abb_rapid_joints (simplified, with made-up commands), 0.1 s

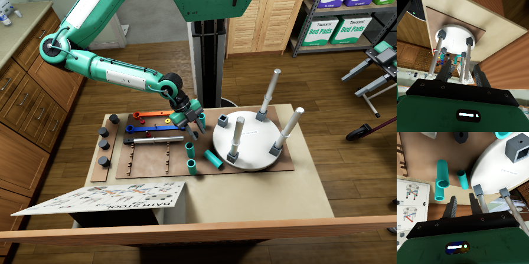R joints 56 46 -89 117 37 -53 49, 524 -108 149, 41 36 -84, -56 83 8, 32. L joints 73 82 -83 105 123 -63 -72, 507 389 315, 9 -64 -76, 99 14 0, 56. Torso joints 777. Base. Camera 916 -107 766, -54 0 -84, 8 100 -5
T_ROB_R: MoveAbsJ [56.4,46.4,-88.5,116.9,37.4,-53.2,49.1], v10, fine, tool0;
T_ROB_R: g_MoveTo 32.2;
T_ROB_L: MoveAbsJ [72.8,82.4,-83.2,104.9,123.4,-63.3,-71.9], v10, fine, tool0;
T_ROB_L: g_MoveTo 55.9;
Set_torso [776.9];
Set_base [0.0,0.0,0.0];

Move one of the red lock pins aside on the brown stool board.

T_ROB_R: MoveAbsJ [55.9,52.9,-88.6,119.5,44.0,-58.7,52.9], v400, fine, tool0;
T_ROB_L: MoveAbsJ [72.8,82.3,-83.2,104.8,123.4,-63.3,-72.0], v10, fine, tool0;
Set_base [0.1,0.1,0.0];
